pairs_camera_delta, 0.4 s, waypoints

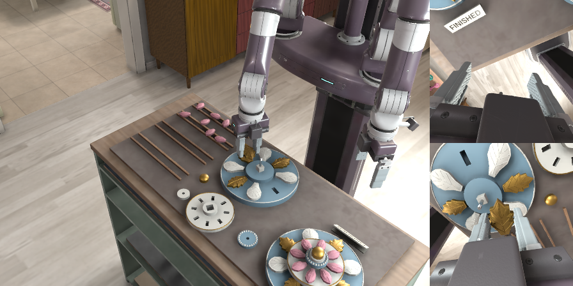R 96 19 1242, 0 74 67, -94 22 -25, 40. L 404 69 1126, 0 75 66, -12 -66 75, 94. Base. Camera 1834, 0 -75 -66

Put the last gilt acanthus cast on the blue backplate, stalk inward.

R: position x=+67 y=+60 z=-24 rotation rx=-0.3 ry=-5.2 rz=-5.1 grip=-5 | L: position x=+0 y=+0 z=+0 rotation rx=+0.1 ry=+0.0 rz=-0.4 | base forward=+0 left=+0 turn_left=+0.0
